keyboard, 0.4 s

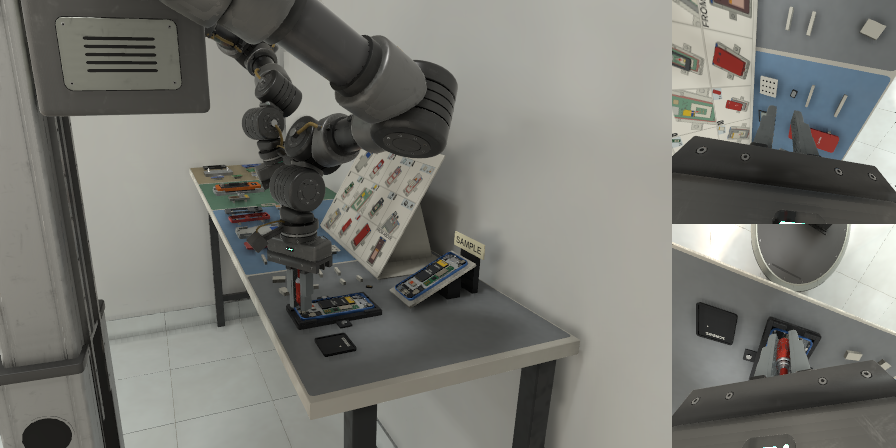R -64 390 814, 0 100 0, -81 0 59, 15. L -95 298 1141, 32 94 15, -90 35 -26, 22. Base. Camera 430, 0 29 96, 100 0 0

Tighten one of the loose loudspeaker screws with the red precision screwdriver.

R> r1 s1 q47 x14
